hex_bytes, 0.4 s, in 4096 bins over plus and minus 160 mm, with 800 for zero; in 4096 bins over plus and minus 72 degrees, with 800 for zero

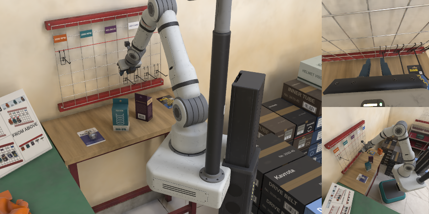R -195 806 1826, -34 74 58, 86 0 51, 28. Camera 1018, 0 48 87, 100 1 0

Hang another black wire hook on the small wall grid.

76492E8B88027F37FEBEC
